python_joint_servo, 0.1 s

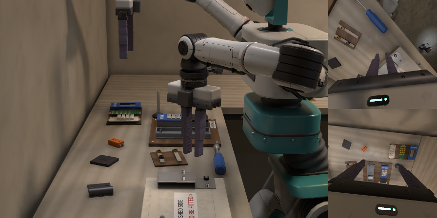R joints 131 23 -110 69 -55 102 -130, 500 -160 267, 0 0 -100, -13 -99 0, 128. L joints 131 67 -118 129 -71 89 -73, 333 276 94, 0 1 -100, -74 67 1, 23. Torso joints 302. Base. Camera 471 1493 560, -5 -96 -28, -100 5 0
right.servo_j([2.287, 0.406, -1.916, 1.207, -0.955, 1.777, -2.265])
right.gripper.move(0.128)
left.servo_j([2.294, 1.164, -2.054, 2.255, -1.245, 1.562, -1.282])
left.gripper.move(0.023)
torso.move(0.302)
base.move(0.000, 0.000, 0.000)

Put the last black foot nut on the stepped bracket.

left.servo_j([2.287, 1.032, -2.070, 2.211, -1.216, 1.476, -0.828])
left.gripper.move(0.026)
